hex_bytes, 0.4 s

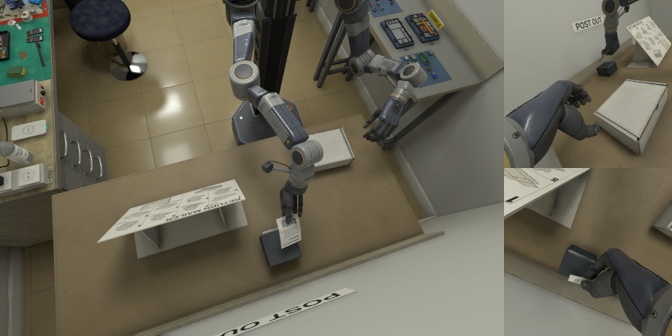R 138 797 127, -1 41 -91, -11 91 41, 0, tips 15 39 124, 21 48 125, 5 52 125, -12 45 120, -28 49 109. L 464 824 464, -42 87 -26, 25 39 89, 50, tips 15 -14 124, 21 -79 125, 4 -80 125, -13 -80 122, -27 -82 109. Base. Camera 983, 3 94 35, 100 -3 0

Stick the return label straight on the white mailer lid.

8128098107FC7FE804FFF8008008008008008008008008008008008008008008008087F080D7FB7FD8007A58008008008008008008008008008008008008008008007D88D77E3
